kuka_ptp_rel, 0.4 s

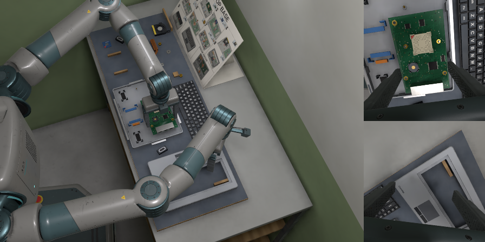R joints 90 -3 -92 47 -89 89 -104, 746 51 970, 0 0 -100, -45 -89 0, 128. L joints 101 44 -118 111 90 -68 -11, 561 251 894, 0 0 -100, 97 24 0, 104. Torso joints 721. Base. Camera 525 -632 2510, 6 47 -88, 99 -11 1

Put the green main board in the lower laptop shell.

L: PTP_REL {A1 -0.86, A2 -0.38, A3 -0.27, A4 -0.28, A5 -1.09, A6 0.41, A7 -0.01}
L: GRIP(93.5)
